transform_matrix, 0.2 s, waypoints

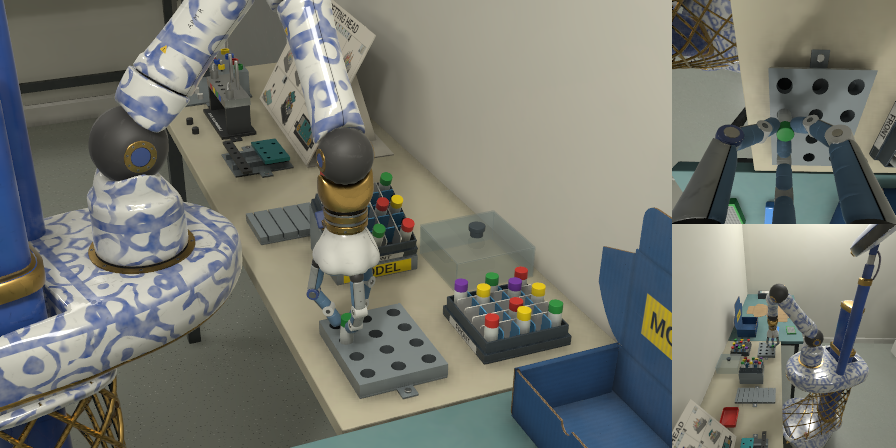R 232 -284 65, 0 1 -100, 70 -72 -1, 15, tips 0 -14 147, 14 9 146, -14 8 146. Base. Camera -450 -1193 818, 52 71 -47, 80 -60 -2
matrix: 0.716 0.698 -0.004 0.232 0.698 -0.716 0.005 -0.284 0.001 -0.007 -1.000 0.065; gripper: 0.015; thumb: 0.000 -0.014 0.147; index: 0.014 0.009 0.146; middle: -0.014 0.008 0.146
base: 0.000 0.000 0.000

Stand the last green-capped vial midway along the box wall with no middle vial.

matrix: 0.716 0.698 -0.004 0.232 0.698 -0.716 0.004 -0.284 0.000 -0.006 -1.000 0.077; gripper: 0.000; thumb: 0.000 -0.004 0.142; index: 0.001 0.001 0.140; middle: -0.003 0.002 0.140
